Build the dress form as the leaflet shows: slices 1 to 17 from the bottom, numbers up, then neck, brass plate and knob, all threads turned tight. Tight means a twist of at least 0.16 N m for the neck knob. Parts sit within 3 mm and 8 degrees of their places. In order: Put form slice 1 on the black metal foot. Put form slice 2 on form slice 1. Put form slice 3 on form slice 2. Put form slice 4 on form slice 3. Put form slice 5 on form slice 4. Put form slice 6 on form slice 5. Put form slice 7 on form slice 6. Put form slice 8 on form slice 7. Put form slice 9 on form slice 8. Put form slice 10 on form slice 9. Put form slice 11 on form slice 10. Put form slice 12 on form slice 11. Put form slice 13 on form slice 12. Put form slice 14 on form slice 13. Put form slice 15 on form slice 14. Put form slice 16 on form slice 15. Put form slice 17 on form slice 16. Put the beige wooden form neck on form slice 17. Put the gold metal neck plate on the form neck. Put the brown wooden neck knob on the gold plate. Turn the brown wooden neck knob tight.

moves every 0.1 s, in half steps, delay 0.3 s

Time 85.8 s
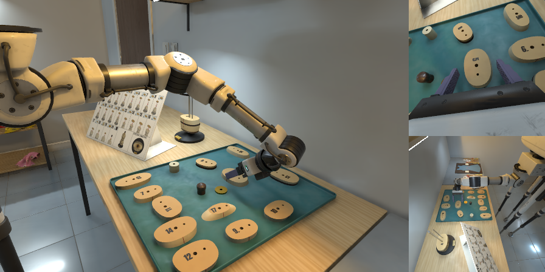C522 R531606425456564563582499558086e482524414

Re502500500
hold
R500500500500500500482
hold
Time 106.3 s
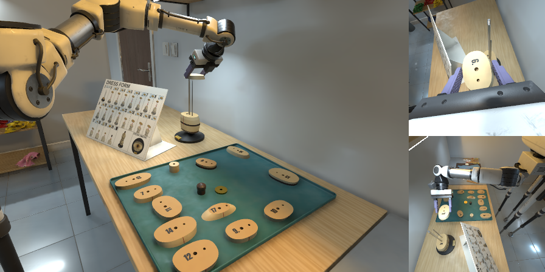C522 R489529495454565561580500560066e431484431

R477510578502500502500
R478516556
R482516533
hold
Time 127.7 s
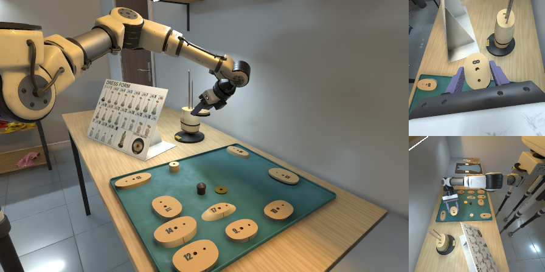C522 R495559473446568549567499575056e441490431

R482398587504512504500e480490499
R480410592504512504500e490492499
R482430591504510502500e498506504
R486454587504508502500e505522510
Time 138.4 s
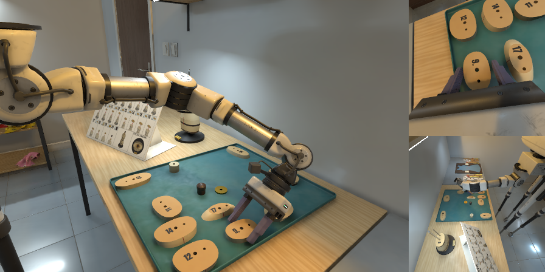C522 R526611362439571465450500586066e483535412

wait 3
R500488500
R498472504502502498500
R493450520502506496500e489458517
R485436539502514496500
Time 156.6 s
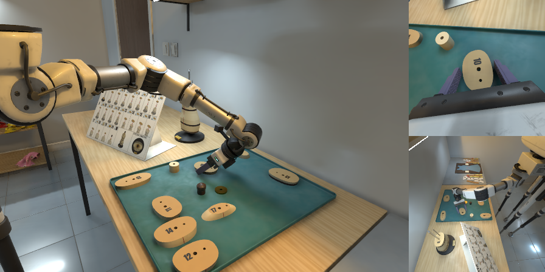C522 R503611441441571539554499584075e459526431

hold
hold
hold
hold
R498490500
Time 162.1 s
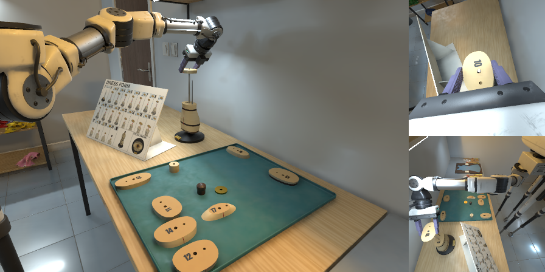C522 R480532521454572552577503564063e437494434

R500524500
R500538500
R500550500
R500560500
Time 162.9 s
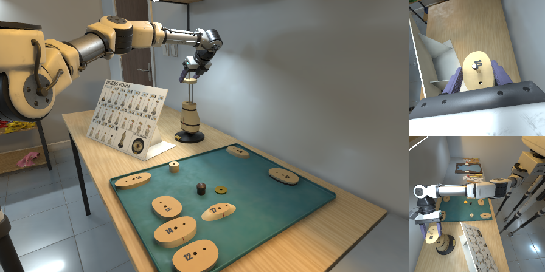C522 R480547522454572552577503564063e435501436

R500562498
R500542498
R500526500
R500512500
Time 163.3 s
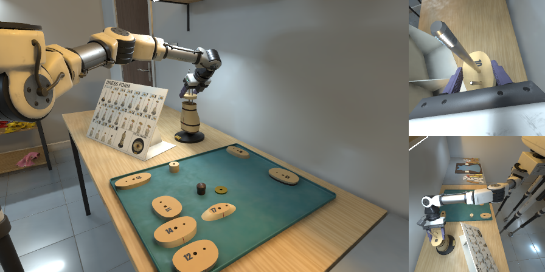C522 R481564522454572552577503564063e435508438

R500504500
R500502500498500500500
hold
hold
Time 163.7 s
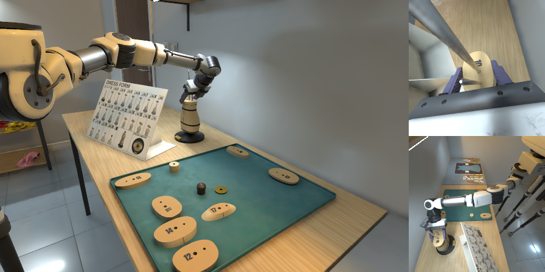C522 R481567522454572552577502564063e435510438

R500502500500500500517
R500500498
R507498489
R519496477
R535490456500496498500
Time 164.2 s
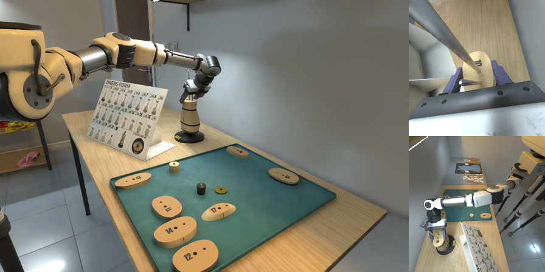C522 R481567522454572552577503564063e435510438

R548484435498492496504e522482493
R554486412494484494500e531482490
R550490401491472493500e535494490
R536500401491462489500e528506494
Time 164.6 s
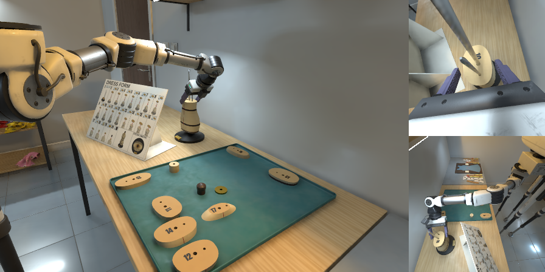C522 R486566515454573551576502565084e437508438

R516508407491454489500e516502495
R498516408491446491500e510494495
R486522407495438490500e502480496
R480526405497434492500e492476497
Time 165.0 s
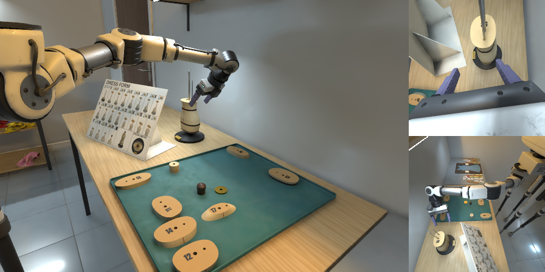C522 R495565494450579536560501580084e443507436

R474528408498432494500e482482501
R470530410498432494500e466494508
R468530412500432496500
R468530414500432496500
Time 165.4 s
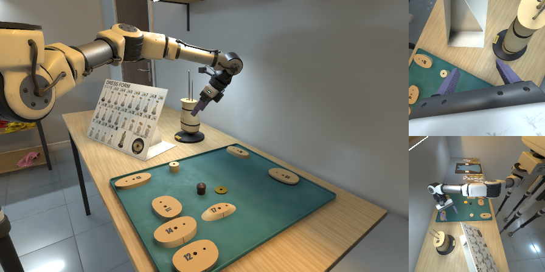C522 R493570474446583510519501598084e441503436

R470530414500432496500e441510514
R470532416500432498500e439504510
R473532418498432500500
R475530419498432502500
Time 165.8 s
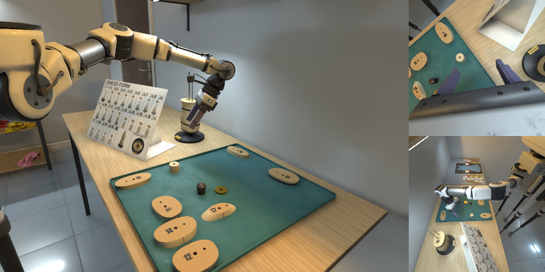C522 R486576455450585484470501595084e430504438

R475530419496432502500
R477528421496432502500
R479528423496432502500
R481528425494434502500
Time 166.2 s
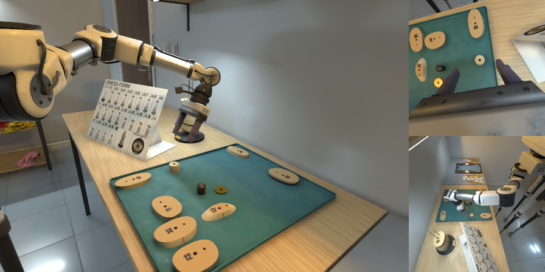C522 R481583437464585462429500570084e416506440

R481528427492434501500
R483528429490432501500
R485528431488434501500e416510479
R488526433488434499500e416508473
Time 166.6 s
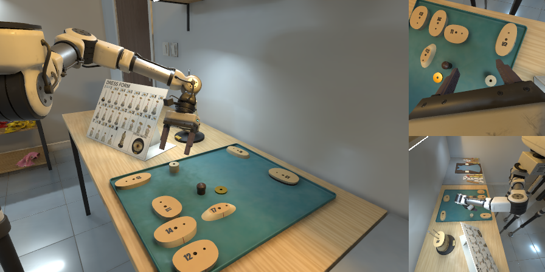C522 R476589421485583447404501528084e399509438

R488526435488434499500e412508468
R488524441488438497500e420510465
R488522447488444495500e428506465
R491518456490452495500e442504468
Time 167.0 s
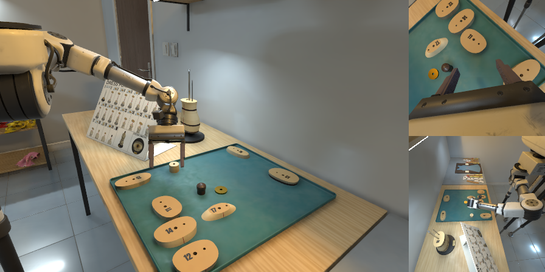C522 R473595406514579440402501479084e381511433

R494514466494462496500e456506473
R497510478496476498500e469506482
R497506486498486498500e483502489
R498502494498492498500e494496494
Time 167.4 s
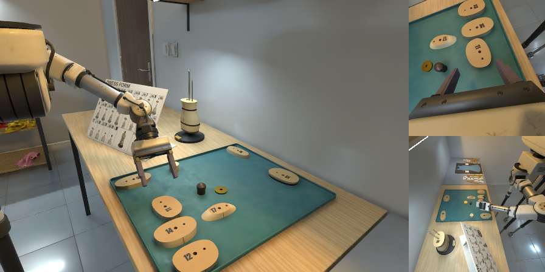C522 R471600395540573444418501443084e368512426

hold
R500500500
hold
hold
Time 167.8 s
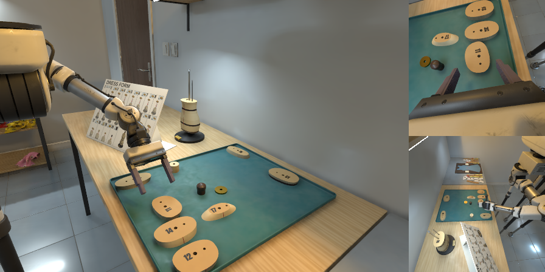C522 R470601393546571447424501434084e366512425

hold
R506504494
R511510487
R520520475
R528526466
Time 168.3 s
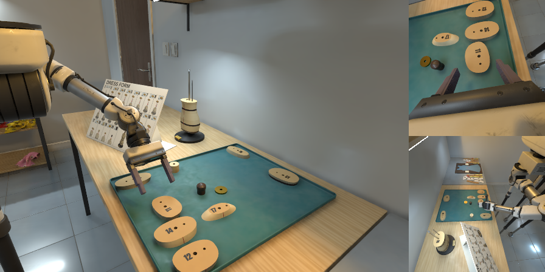C522 R470601392546571447424501435084e366512425

R528532466
R524536470
R515530481
R507520489500502500500
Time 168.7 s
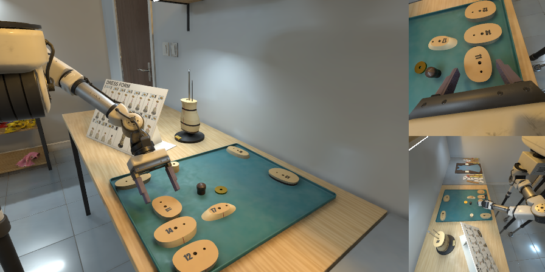C522 R476607386546571447424501435084e375514431

R504510496
hold
hold
R500500500500500500482
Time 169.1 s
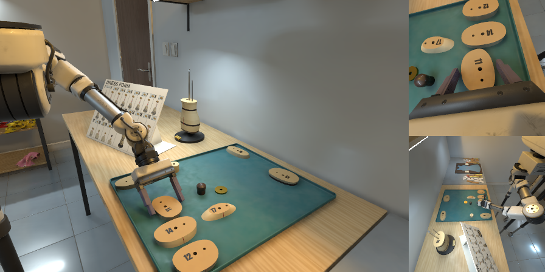C522 R478612383546571447424501435084e380517434

hold
hold
hold
hold
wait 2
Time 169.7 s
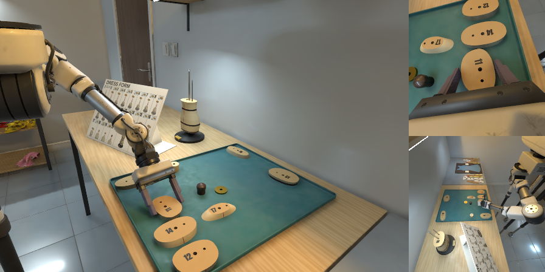C522 R478612383546571447424501435070e381517434

hold
R500488500
R498472502500502502500
R497456510502510502500
R499446520504522502500
R498444532508536505500
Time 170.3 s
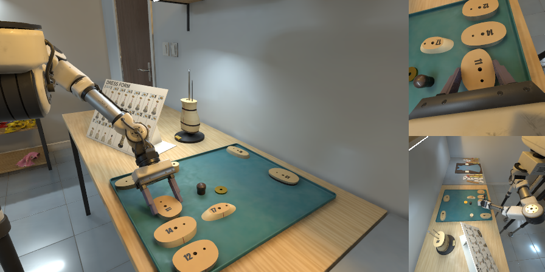C522 R478610383546571447424501436069e380515433

R495444542511546507500
R495446550512554505500e539472511
R494450557514560503500e549472513
R494454561514564503500e557474514
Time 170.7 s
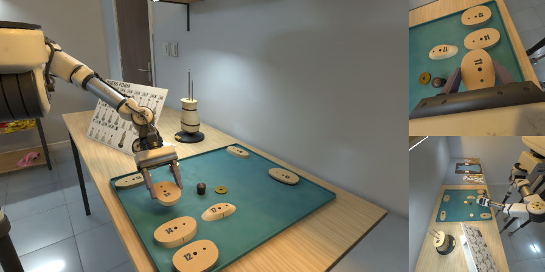C522 R478598388532575442412500452069e381510433

R496458562514564503500e559476514
R498456564514562501500e561478512
R500454564512562499500e559478508
R502452566510564497500e552476505
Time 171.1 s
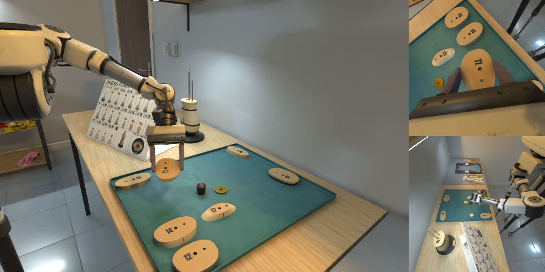C522 R477587401503582443400501495069e392504436

R506450566508564497500e552478503
R508448568508564497500e552482503
R511448569506564496500e546478499
R513446569504564496500
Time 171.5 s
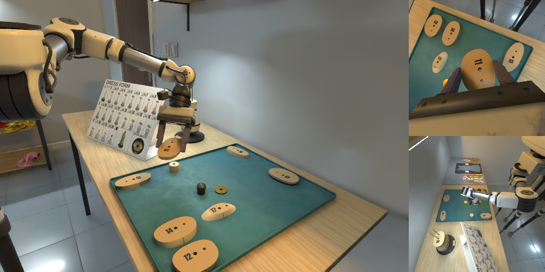C522 R477577415480586454409500541069e404499437

R513444569504564496500
R515442571504564498500
R517442571504566498500e536478494
R519442571502566498500e534476492
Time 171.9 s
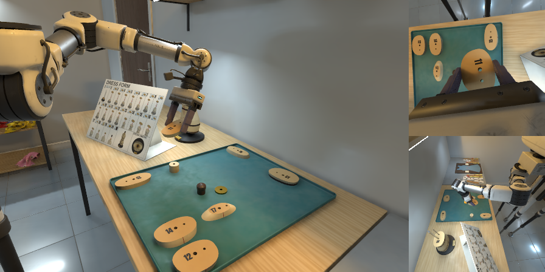C522 R479565429464589471438500579069e413496437

R519440575502564498500e527478490
R517440579500564500500e525480490
R518442583500566502500e523478490
R518442591502566502500e519478491
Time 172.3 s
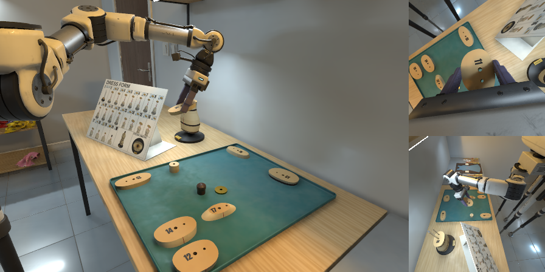C522 R483551445456590492482500598069e420491435

R516442597504564504500e517478489
R513442609507562508500e519482489
R510446622509560511500e521484491
R503456630511552515500e524490492
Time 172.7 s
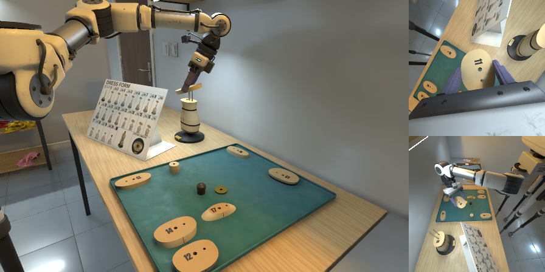C522 R487538463456589514530500595069e425487433

R493464635515542519500e524498494
R487474633519534519500e524506498
R482482627521528517500e520512503
R479494612517520513500e512516503
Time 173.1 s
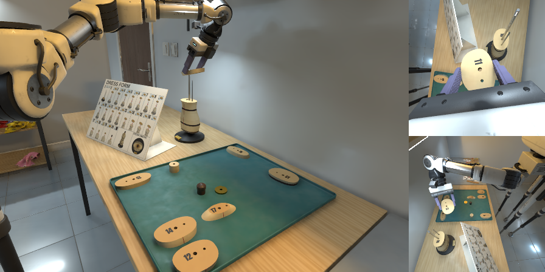C522 R488527489457583537565500576069e430485431

R478504590513514507500
R480510561508508503500
R482514535504504502500
R491510517
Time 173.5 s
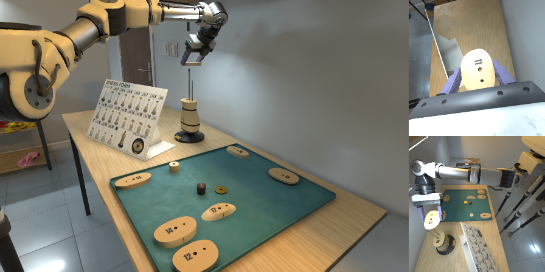C522 R484523514456572553577500563069e434488432

hold
hold
hold
hold
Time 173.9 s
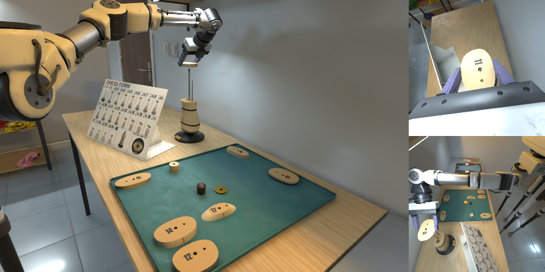C522 R481525520457570556579499561069e434490433

R498506500
R500514500
R500520500
R500520500
R500518500
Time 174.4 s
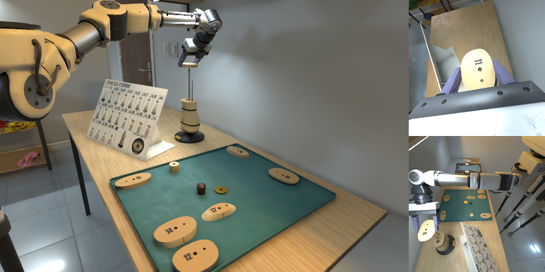C522 R481527520457570556579499561069e433490433

R500514500
R500512500
R500510500
hold
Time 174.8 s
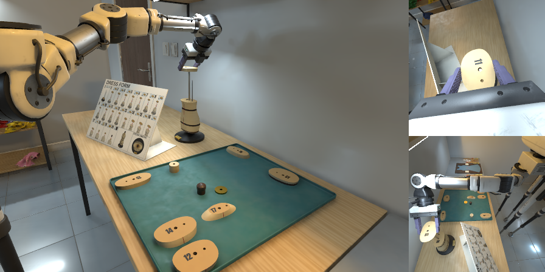C522 R481531520457570556579499561069e433492434

hold
R502500500
R502494500
hold
hold
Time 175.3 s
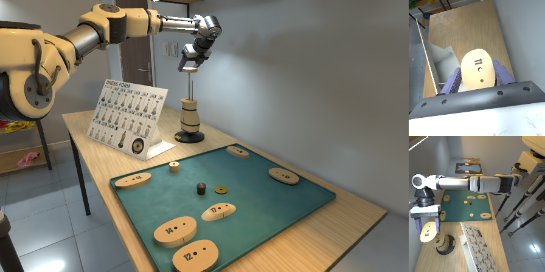C522 R481531520457570557579499561069e433492434

R500502498
R500506500
R500508500
R500508500
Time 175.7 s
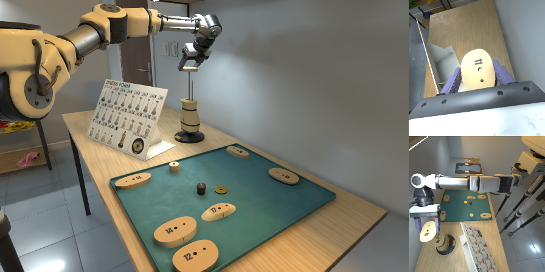C522 R481530520457570556579499561069e433492434

R500506500
hold
hold
hold
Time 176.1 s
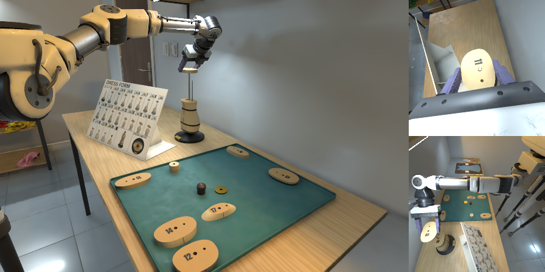C522 R481532520457570556579499561069e433493434

R500510500
R500522500e498502500
R500536500
R500546500
R498556500
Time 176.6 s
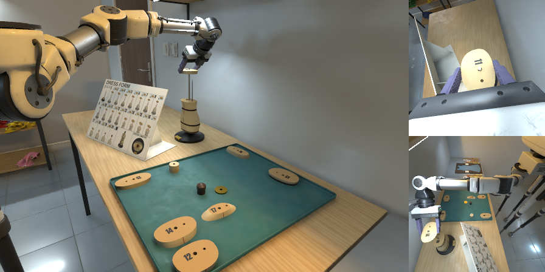C522 R481534520457570557579499561069e432493435

R500560500
R500570500
R500580500e499532508
R500574500e500528506
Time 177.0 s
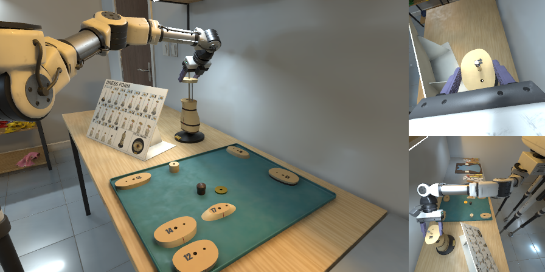C522 R481545521457570557579499561069e432498436

R500556500
R500536500
R500524500
R500512500
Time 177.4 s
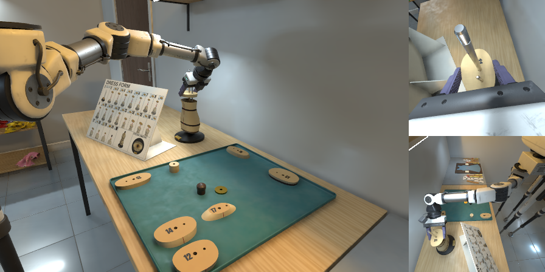C522 R481561521457570557579499561069e432505438

hold
hold
R500502500500500500517
hold
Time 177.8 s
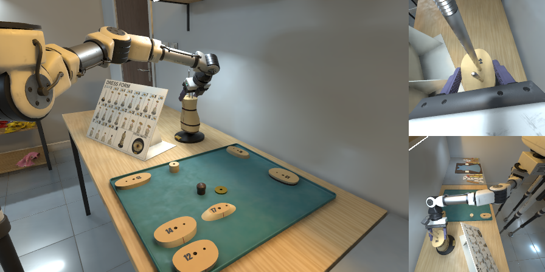C522 R481564521457570557579499561069e432506438

hold
hold
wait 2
R504496494
R511494483
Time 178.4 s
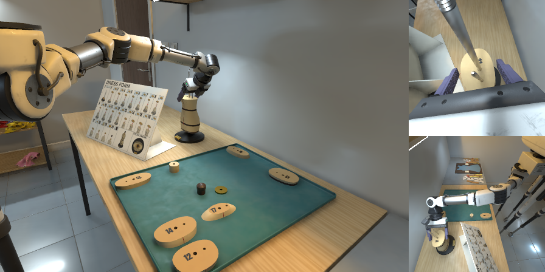C522 R481564521457570557579499561086e432507439

R526492464
R540490441498498498500
R548492415498492498493e522484493
R553500390496486498500e529484490
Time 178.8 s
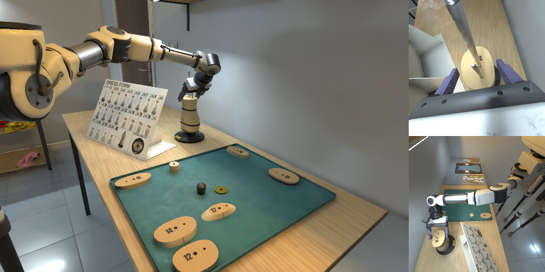C522 R483563517457570557579499561086e432506438

R550510374494480496500e531490490
R543518367494474494500
R533524364494470494500e532508494
R527530362494468494500e537492488
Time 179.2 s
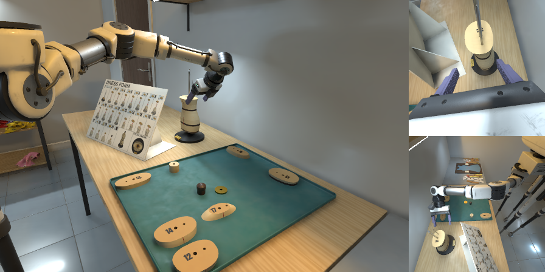C522 R495563495454573551573499568086e437503436

R519534362496464496500e543480481
R515536361498462498500e541492483
R513538361498460498500e543492481
R509540361496460498500e541500483
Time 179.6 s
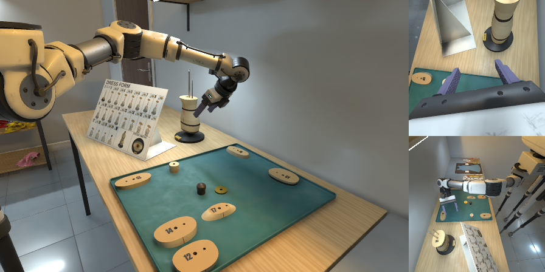C522 R501569465447576537555498583079e445501434

R507540361498460498500e535516490
R507542359498458500500e541510483
R507540359498458502500e545506479
R509540359498458502500e541520483
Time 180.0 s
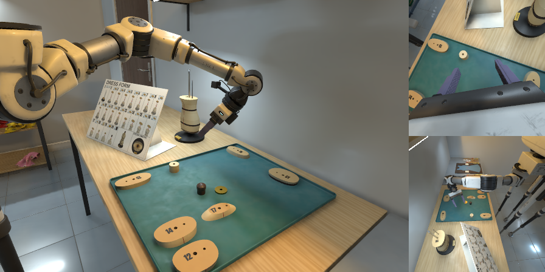C522 R503577435440578520530498595079e453502431

R509540359498456502500e537532488
R509540359498456504500e537540488
R511540357498456504500e537540486
R511538357498456504500e535538484
